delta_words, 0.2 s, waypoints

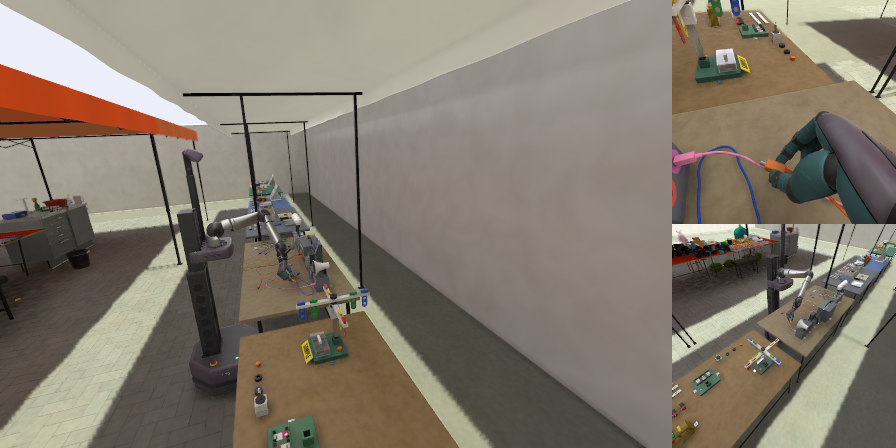R -327 807 1626, 52 83 -19, -35 0 -94, 1, tips 17 35 124, 16 57 126, 7 45 63, -10 43 56, -22 42 51. Base. Camera 882, -1 27 96, 100 5 0

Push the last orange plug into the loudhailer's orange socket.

R right 38 down 1 near 2 ccw 20 close 1t501517494i503482493m500500500r500500500l501499501 B500500501
